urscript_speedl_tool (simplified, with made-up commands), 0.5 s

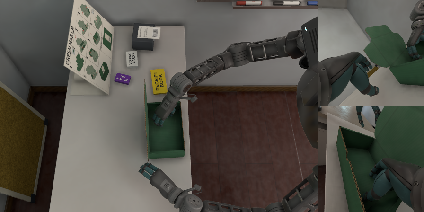R 29 1349 593, 0 100 0, -71 0 -71, 53, tips 14 10 125, 21 78 126, 4 77 125, -12 77 121. L -35 1261 321, -52 73 45, 55 69 -47, 60, tips 15 -9 124, 21 -85 126, 4 -84 125, -13 -85 122. Base. Camera 2147, 0 90 44, 100 0 0

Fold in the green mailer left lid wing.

right: speedl(in_tool([-0.001, 0.000, 0.000, 0.00, 0.00, 0.00]), a=5)
right: rq_move(162)
right: set_thumb([0.000, 0.019, -0.001])
right: set_index([-0.002, -0.003, -0.002])
right: set_middle([0.000, -0.003, 0.000])
right: set_ring([0.000, 0.000, 0.000])
left: speedl(in_tool([-0.005, -0.004, 0.006, 0.03, 0.00, 0.00]), a=5)
left: rq_move(95)
left: set_thumb([0.000, 0.000, 0.000])
left: set_index([0.000, 0.000, 0.000])
left: set_middle([0.000, 0.000, 0.000])
left: set_ring([0.000, 0.000, 0.000])
set_base([0.000, 0.000, 0.000])
